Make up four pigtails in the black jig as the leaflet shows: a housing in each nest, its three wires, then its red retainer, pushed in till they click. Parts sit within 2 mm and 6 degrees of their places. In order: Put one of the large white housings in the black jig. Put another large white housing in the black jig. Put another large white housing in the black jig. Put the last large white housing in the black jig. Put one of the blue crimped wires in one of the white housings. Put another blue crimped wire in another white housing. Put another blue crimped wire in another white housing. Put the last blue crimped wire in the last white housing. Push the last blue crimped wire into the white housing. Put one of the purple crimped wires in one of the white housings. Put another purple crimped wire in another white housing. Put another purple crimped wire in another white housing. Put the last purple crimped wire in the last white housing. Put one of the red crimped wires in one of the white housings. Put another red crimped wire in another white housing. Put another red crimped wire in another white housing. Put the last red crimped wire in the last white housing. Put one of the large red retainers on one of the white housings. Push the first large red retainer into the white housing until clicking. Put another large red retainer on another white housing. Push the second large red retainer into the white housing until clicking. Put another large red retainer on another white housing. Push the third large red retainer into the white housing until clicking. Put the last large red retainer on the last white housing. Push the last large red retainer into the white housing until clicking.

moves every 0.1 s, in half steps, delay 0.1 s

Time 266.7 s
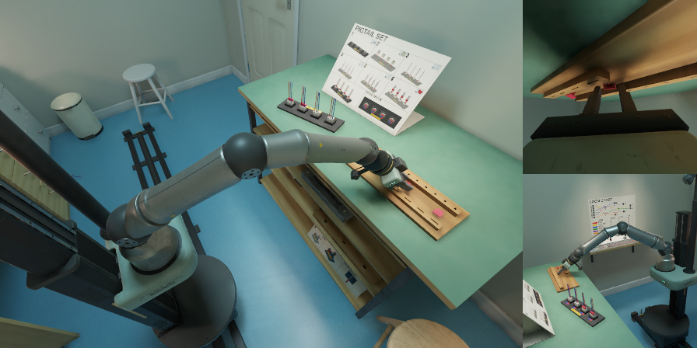C550 R610666371575566498504499600032e488593341

hold
R500500500498500500468
R500500500
hold
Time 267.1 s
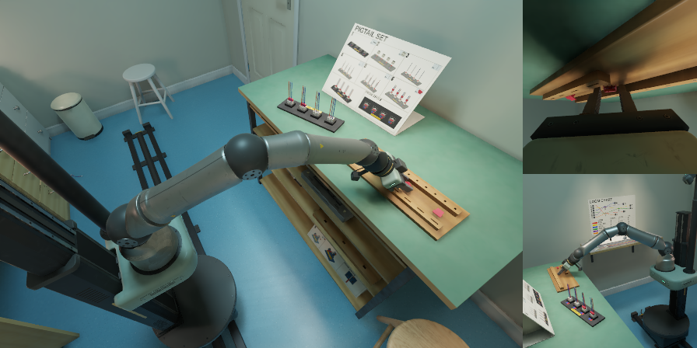C550 R610667371575566497504500600019e488593341

hold
hold
hold
R492476500502500500500
R480456502505500503500
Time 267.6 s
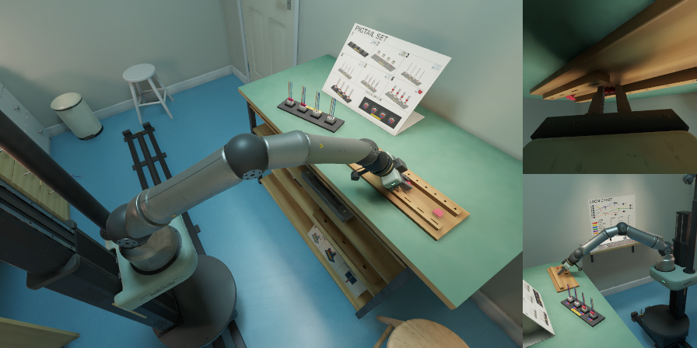C550 R609665371575566497504500600020e487592341

R467462509514504509500
R461482519524506517500
R460490521529508520500
R460492521531510520500
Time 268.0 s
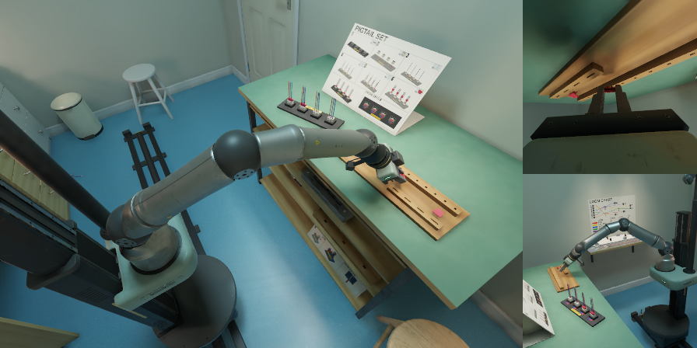C550 R601659375568573505509485598020e485586334

R460496523532508522500
R462496521530508524500
R463500519528508526500
R464502520527506527500
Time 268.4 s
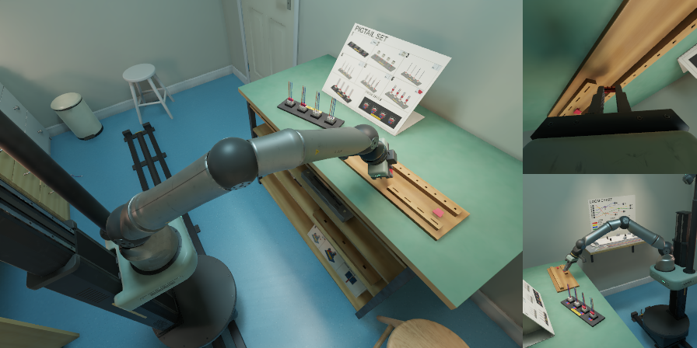C550 R593658379555581519520465592020e484585326

R466500520527506529500
R466500520525506529500
R465502518523506530500
R465502518523506530500
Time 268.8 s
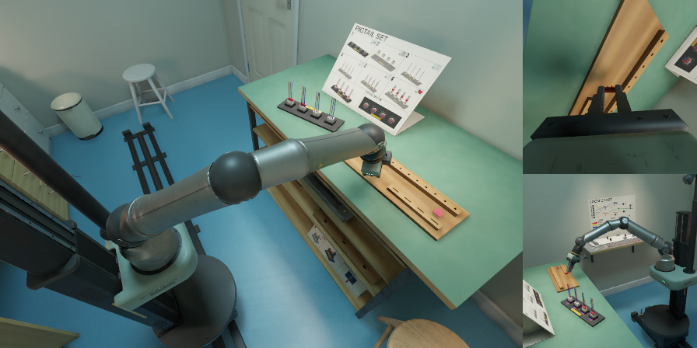C550 R585658384538586533533454583020e486588320

R467504518521506530500
R467506518520506532500
R466504520520506532500
R465504518520506532500
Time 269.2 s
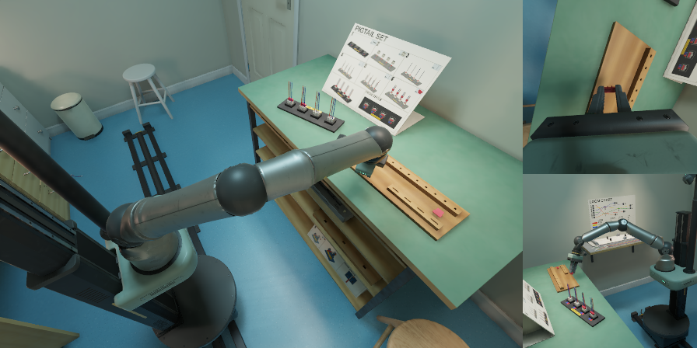C550 R577659388519587545548452573020e488593317

R465504518518504535500
R465506518516504535500
R463508519514506536500
R463508519512506534500
